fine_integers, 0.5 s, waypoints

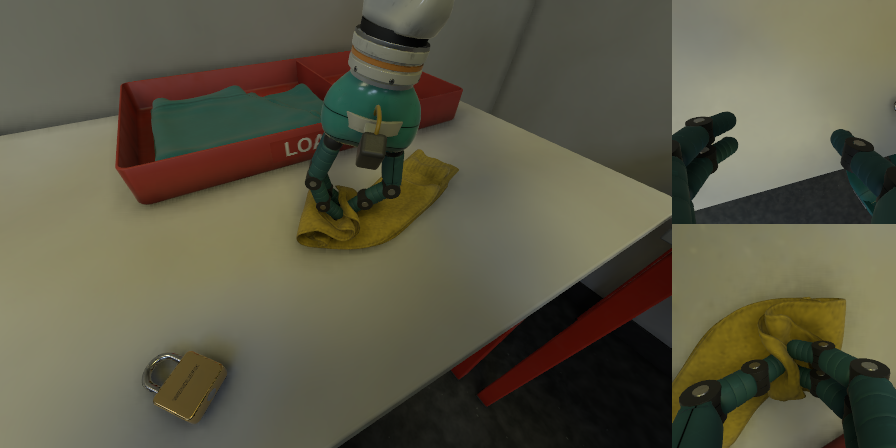R 354 -223 828, 12 13 -98, 68 72 18, 0, tips 0 -6 141, 12 10 143, -12 9 143. L 425 219 987, 15 -10 -98, -52 -85 1, 78, tips 0 48 146, 12 -47 147, -12 -47 147. Base. Head -40 45. Camera 170 -52 1047, 54 -46 -71, -64 -77 0
35395,-22298,82781,11319,28466,2537,0,0,-629,14085,1151,992,14329,-1151,879,14336,42464,21896,98723,29575,-8359,2609,7808,0,4815,14562,1151,-4726,14688,-1152,-4680,14660,0,0,0,-6995,7855

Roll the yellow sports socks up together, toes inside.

35577,-22125,82898,11314,28457,2565,0,0,238,13808,1151,111,14156,-1151,-11,14134,42469,21899,98718,29576,-8359,2608,7839,0,4768,14560,1151,-4702,14687,-1151,-4669,14659,-24,-13,-1,-6989,7854
